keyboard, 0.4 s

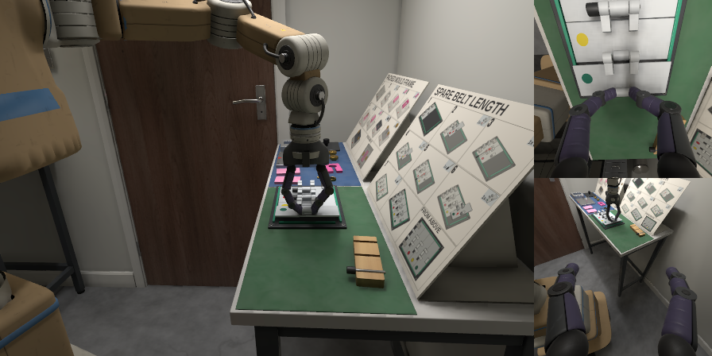R -253 105 191, 60 46 66, 75 -4 -66, 126, tips 0 -74 146, 0 74 147. L 68 308 646, 0 100 -1, 99 0 -10, 14, tips 0 15 145, 0 -15 146. Camera 347, -2 34 94, 100 6 0

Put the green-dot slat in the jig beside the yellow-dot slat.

L> f9 x14
